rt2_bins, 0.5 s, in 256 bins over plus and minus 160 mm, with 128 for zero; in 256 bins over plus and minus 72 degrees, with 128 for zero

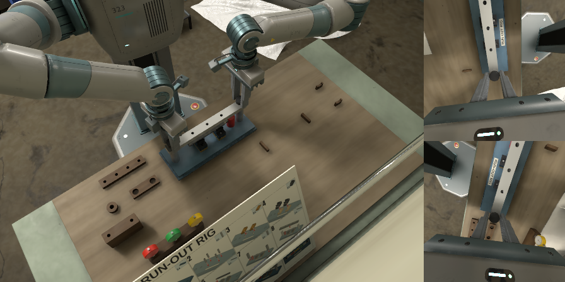R 464 -75 133, -1 0 -100, 96 29 -1, 32. L 425 172 140, 0 0 -100, -98 -18 0, 30. Base. Camera 959 -162 977, -46 20 -87, 45 89 -4

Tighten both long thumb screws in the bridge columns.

0 128 128 129 128 128 134 176 128 128 128 128 128 135 176 128 128 128
